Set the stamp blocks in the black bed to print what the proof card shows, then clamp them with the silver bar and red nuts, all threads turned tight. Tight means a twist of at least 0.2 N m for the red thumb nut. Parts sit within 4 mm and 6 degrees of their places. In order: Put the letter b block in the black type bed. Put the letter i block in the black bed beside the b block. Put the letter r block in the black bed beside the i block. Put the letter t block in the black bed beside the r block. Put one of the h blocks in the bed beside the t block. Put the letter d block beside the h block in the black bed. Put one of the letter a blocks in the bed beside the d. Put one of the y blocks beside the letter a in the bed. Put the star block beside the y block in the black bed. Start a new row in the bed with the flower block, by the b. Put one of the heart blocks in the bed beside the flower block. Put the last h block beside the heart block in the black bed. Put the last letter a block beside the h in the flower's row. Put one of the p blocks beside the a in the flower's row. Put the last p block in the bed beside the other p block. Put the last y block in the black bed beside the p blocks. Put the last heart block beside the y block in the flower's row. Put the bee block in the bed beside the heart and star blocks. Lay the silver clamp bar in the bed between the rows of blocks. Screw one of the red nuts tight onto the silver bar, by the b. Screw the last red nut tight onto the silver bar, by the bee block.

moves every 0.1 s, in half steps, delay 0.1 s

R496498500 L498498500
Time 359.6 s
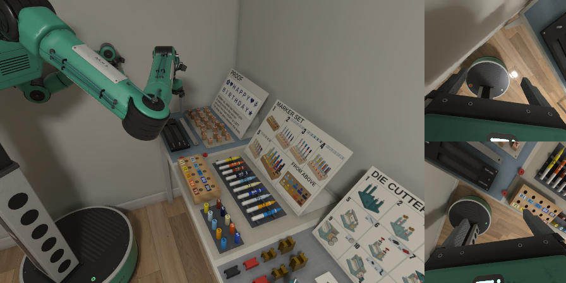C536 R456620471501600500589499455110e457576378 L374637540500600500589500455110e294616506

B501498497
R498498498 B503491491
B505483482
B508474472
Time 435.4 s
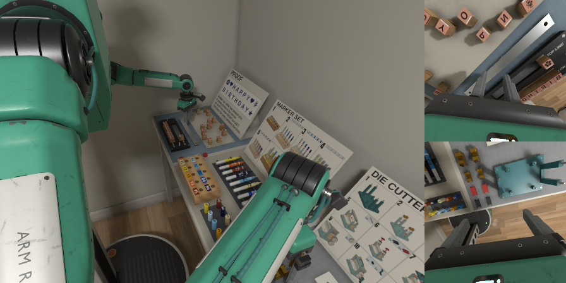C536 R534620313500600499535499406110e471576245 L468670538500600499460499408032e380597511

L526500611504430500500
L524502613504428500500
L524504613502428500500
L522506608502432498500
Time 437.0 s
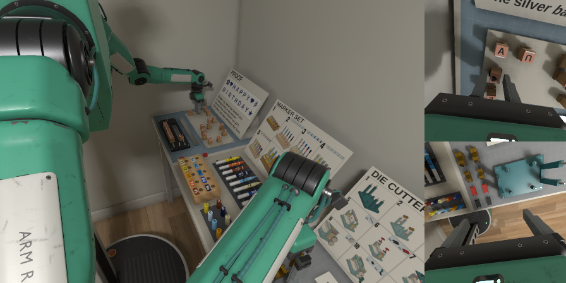C536 R534620313500600499535499406110e471575245 L477680574500600500540500408032e413596512

hold
hold
hold
L498494498
L498482498
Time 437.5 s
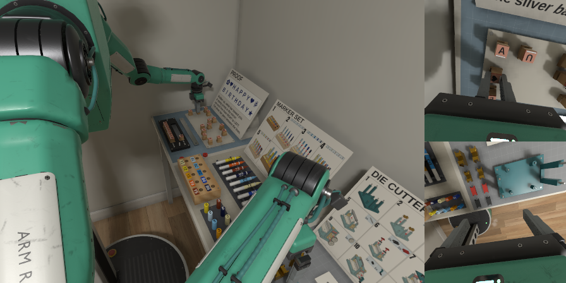C536 R534620313500600499535499406110e471575245 L477680574500600500540500409019e413596512

L498466500
L498452498
L497448494500502500500
L492466477500514500500
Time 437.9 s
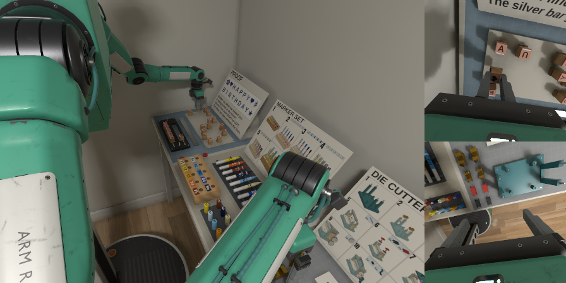C536 R534620313500600499535499406110e471575245 L477674574500600500540500409019e409595513

L486484455498530500500
L475494417498556500500
L466492389498576500500
L461494374498584500500
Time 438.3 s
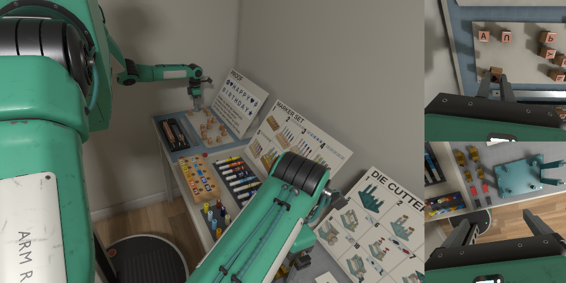C536 R534620313500600499535499406110e471575245 L473668561500600501510501400019e391597512

L461498372498586500500
L461500372498586500500
L461502374496586502500
L461506376496586502500e452484502
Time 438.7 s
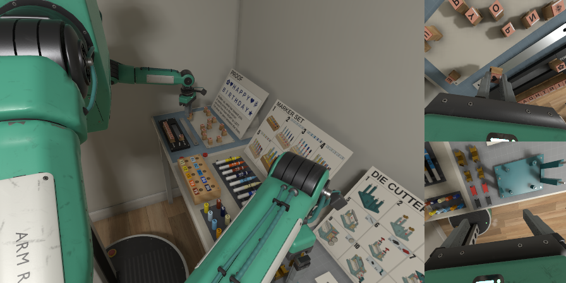C536 R534620313500600499535499406110e471576245 L466668537501600501454501411019e377595512

L463508380498584500500
L470506407498564500500
L481504442498540500500
L492502473498520500500
